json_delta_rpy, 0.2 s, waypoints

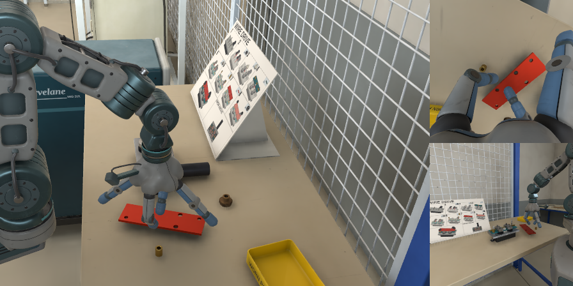R 372 -198 68, 0 1 -100, 71 70 0, 23, tips 0 -21 157, 124 0 138, 0 21 157, -124 0 138. Base. Camera 24 -908 773, 48 69 -54, 84 -54 6

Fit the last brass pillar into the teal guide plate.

{"arm": {"position": {"x": -14.8, "y": -35.5, "z": -13.1}, "rotation": {"roll": -0.4, "pitch": -0.2, "yaw": 0.2}, "thumb": {"thumb_x": 0.0, "thumb_y": -0.1, "thumb_z": 0.0}, "index": {"index_x": -0.7, "index_y": 0.0, "index_z": 0.5}, "middle": {"middle_x": 0.0, "middle_y": 0.1, "middle_z": 0.0}, "ring": {"ring_x": 0.1, "ring_y": 0.0, "ring_z": 0.1}}}
